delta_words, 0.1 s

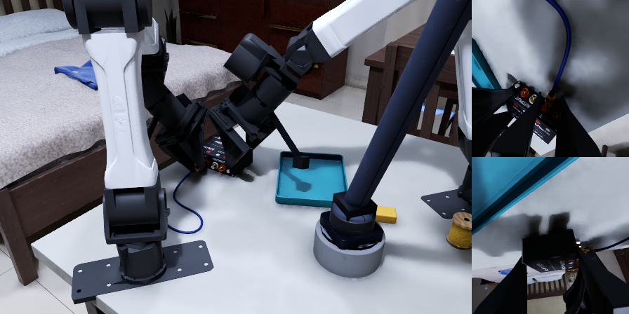R 6 406 721, -52 78 35, -56 0 -83, 70. L -86 421 704, 57 82 7, -73 48 48, 26. Camera 442, -1 50 87, 100 1 0

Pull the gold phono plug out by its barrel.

R right 0 close 10 L tipaway 0 close 11
